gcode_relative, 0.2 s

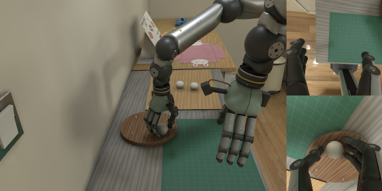R 651 -39 49, 1 0 -100, 80 60 1, 51, tips 0 -33 144, 23 28 146, 0 37 147, -23 30 146. L 484 259 225, 25 -1 -97, 0 -100 1, 126, tips 0 76 145, 23 -74 147, 0 -74 147, -23 -74 147. Base. Camera 599 802 617, 12 -88 -45, -99 -10 -7

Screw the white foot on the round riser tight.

T1 G91 G1 X1.0 Y-0.3 Z0.3 A-0.1 B0.2 C25.9 S51.3
T1 M100 (middle) 0.0 -2.5 0.3
